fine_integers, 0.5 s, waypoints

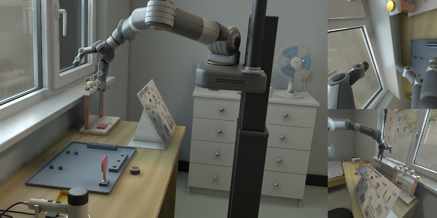R 692 -7 361, 70 12 -70, -70 25 -66, 74, tips 0 -50 176, 30 123 159, 0 47 178, -30 125 157. Base. Camera 86 1724 653, 12 -96 -25, -99 -14 5
69192,-717,36103,-15131,18688,-4964,7367,0,-4977,17595,3034,12270,15884,0,4720,17808,-3034,12498,15670,0,0,0

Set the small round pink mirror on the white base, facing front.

63521,14908,36076,-20326,13400,-7885,7431,0,-5013,17597,3034,12524,15637,0,4734,17809,-3034,12533,15602,-6,1,1
